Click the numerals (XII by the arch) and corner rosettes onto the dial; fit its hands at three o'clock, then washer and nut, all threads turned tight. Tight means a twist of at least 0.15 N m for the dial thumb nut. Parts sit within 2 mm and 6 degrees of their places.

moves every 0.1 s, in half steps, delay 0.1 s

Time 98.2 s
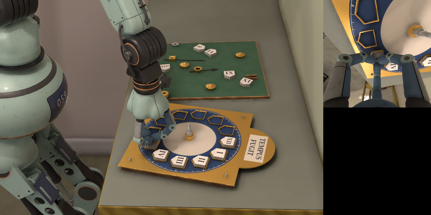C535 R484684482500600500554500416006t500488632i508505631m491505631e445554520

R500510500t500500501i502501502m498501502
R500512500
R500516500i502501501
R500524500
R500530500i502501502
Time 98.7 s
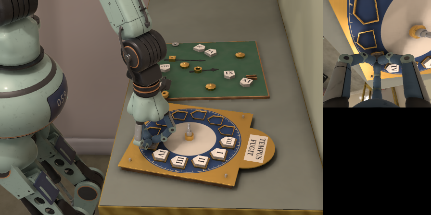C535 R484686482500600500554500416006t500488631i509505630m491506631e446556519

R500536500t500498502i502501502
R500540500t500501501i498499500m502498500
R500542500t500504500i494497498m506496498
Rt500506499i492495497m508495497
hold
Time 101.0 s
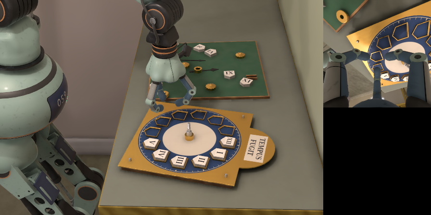C535 R497677514499600499536500407039t500473633i524514633m476514633e447548539

R541498603501526498500
R542502605501528498500
R541502603502528501500
R540504600502528501500
R541506603501528498500
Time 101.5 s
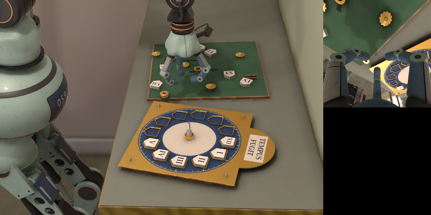C535 R507676540500600499514499401039t500473633i524514633m476514633e451549549

R541506603501528498500
R541506603500526500500
R540508600502522501500
R540510600503520499500
R538508597501520498500
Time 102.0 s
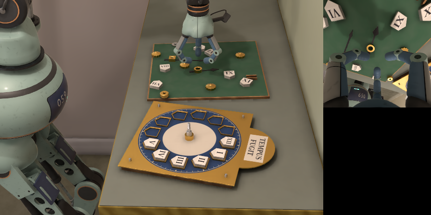C535 R519678570500600500488500401039t500473633i524514633m476514633e459556564

R535508590500516500500
R530508575500512500500
R525508562501510498500
R518508546503508499500
R513506533503506499500
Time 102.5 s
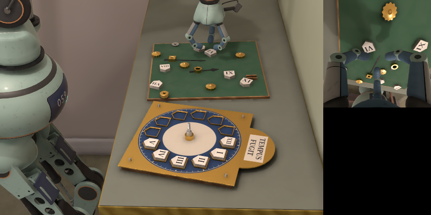C535 R528680591500600499475499403039t500473633i524514633m476514633e464563573

R508504518500504500500
R503502508
R502502501
R500502500
hold
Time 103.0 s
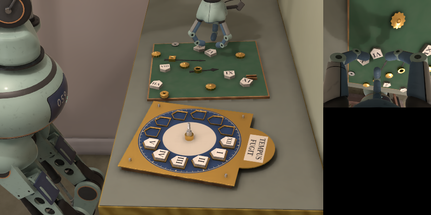C535 R529681595500600500472500404039t500473633i524514633m476514633e465565575

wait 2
R500508500
R500518500
R499524502
R499526502
R499524502
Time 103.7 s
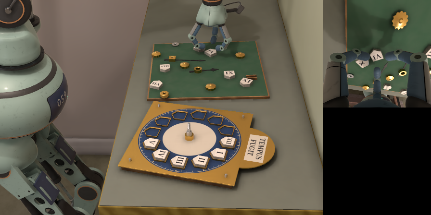C535 R529684595500600500472500404039t500473633i524514633m476514633e466567575

R499522502
R497516501
R499510502
R500504500
hold
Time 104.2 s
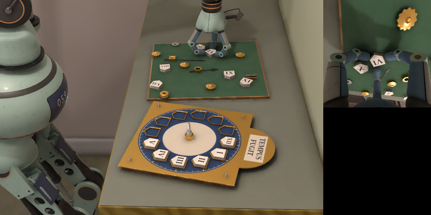C535 R529689596500600500472500404039t500473633i524514633m476514633e468569576

Rt500504500i496498500m504498500
hold
Rt500504500i496498500m504498500
Rt500503500i496497500m504497500
Rt500503500i496497500m504497500
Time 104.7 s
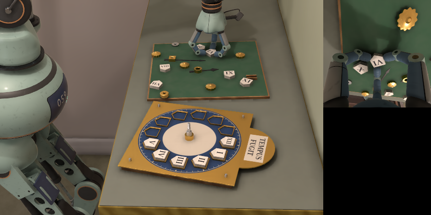C535 R529689596500600500472500404030t500478633i520512633m480512633e468569576

Rt500500499i498499499m502499499
Rt500503497i494497496m506497496
Rt500506495i490495493m510494493
Rt500507496i490494493
R500496500
